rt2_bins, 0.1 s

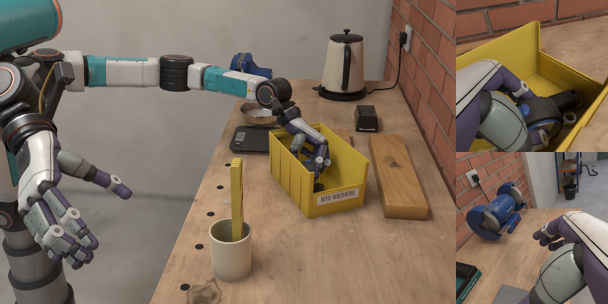R 498 -460 299, 76 3 -64, 4 -100 0, 93, tips 15 -10 122, 21 103 119, 4 105 123, -13 105 119, -28 102 98. L 744 95 61, -4 -55 -84, -100 -2 6, 27, tips 15 -23 122, 24 -64 123, 6 -64 123, -8 -29 64, -17 -31 57. Camera 731 -884 616, -17 87 -46, 98 17 -3

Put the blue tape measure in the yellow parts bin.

0 128 128 128 128 128 128 0 128 128 128 128 128 128 128 128 128 128 128 128 128 128 128 128 128 128 128 128 128 222 128 128 128 128 128 128 128 128 128 128 128 128 128 128 128
